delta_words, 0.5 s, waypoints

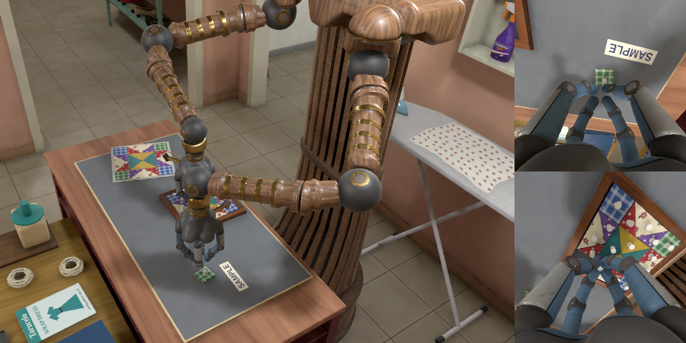R -147 1123 1296, 0 100 1, 93 0 37, 5, tips 0 -12 179, 12 0 179, 0 13 179, -13 0 178. L -107 1107 1023, 1 100 0, 100 -1 2, 17, tips 0 19 179, 18 0 179, 0 -18 179, -18 1 179. Base. Camera 2078, 3 61 79, 100 -6 0

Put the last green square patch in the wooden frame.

R right 20 near 26 ccw 27 close 5t500511494i484499490m501484490r515500491 L left 1 near 16 cw 1 open 1t500500500i499500500m500500500r500500500
